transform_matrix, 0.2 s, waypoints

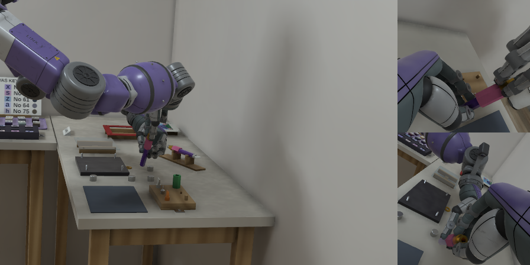R 480 20 168, -8 24 -97, 0 97 24, 10, tips 14 31 124, 23 55 125, 6 58 125, -10 41 58. L 478 60 109, -34 -82 -45, -93 23 28, 7, tips 15 -35 123, 25 -57 125, 7 -58 125, -10 -42 56. Base. Camera 217 -1682 528, 22 96 -20, 97 -21 8
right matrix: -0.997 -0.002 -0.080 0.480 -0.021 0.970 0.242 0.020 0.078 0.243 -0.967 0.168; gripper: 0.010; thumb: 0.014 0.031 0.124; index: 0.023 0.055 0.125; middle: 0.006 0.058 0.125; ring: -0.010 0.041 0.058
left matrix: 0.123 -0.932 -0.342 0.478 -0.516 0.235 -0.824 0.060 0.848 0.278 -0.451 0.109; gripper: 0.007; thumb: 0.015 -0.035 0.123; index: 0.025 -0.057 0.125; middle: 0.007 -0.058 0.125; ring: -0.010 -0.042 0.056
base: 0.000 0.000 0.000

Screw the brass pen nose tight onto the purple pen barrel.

right matrix: -0.872 0.438 -0.219 0.480 0.377 0.886 0.268 0.020 0.312 0.151 -0.938 0.167; gripper: 0.000; thumb: 0.016 0.042 0.121; index: 0.022 0.051 0.124; middle: 0.006 0.051 0.122; ring: -0.010 0.042 0.057
left matrix: 0.122 -0.932 -0.341 0.478 -0.514 0.234 -0.825 0.061 0.849 0.276 -0.451 0.110; gripper: 0.000; thumb: 0.023 -0.079 0.095; index: 0.018 -0.032 0.112; middle: 0.004 -0.033 0.110
